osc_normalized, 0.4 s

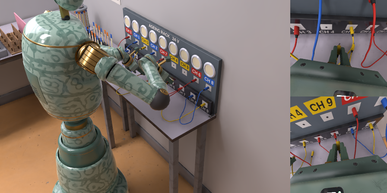R 485 -208 152, 65 -3 -76, -4 -100 0, 11. L 494 59 70, 62 -18 -76, -28 -96 0, 11. Base. Camera -422 -1339 1149, 44 67 -60, 81 -58 -5

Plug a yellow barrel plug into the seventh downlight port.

[0.306, 0.067, 0.018, 0.001, 0.001, 0.022, 1.00, 0.162, 0.174, -0.055, -0.005, 0.004, 0.267, 1.00, 0.000, 0.000, 0.000]
